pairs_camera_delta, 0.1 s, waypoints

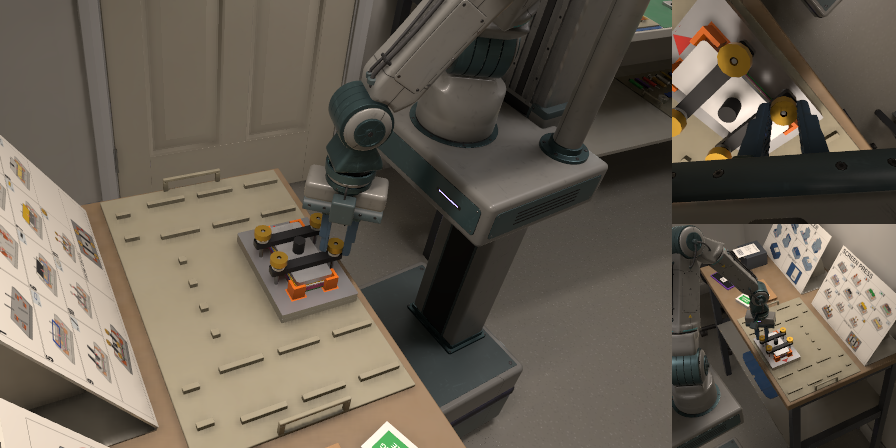R 0 29 975, -14 74 66, 98 19 -1, 23. Base. Camera 746, 14 -74 -66

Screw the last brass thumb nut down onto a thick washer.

position x=+0 y=+0 z=+3 rotation rx=-2.8 ry=+16.6 rz=+15.4 grip=-23 | base forward=+0 left=+0 turn_left=+0.0
